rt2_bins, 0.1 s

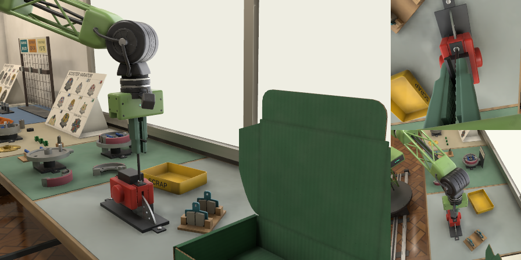R 1034 -95 155, 1 -2 -100, -66 -75 0, 4. Base. Camera 1285 -922 395, -15 97 -21, 99 15 -2

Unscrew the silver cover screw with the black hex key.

0 127 127 128 128 128 97 255 128 128 128
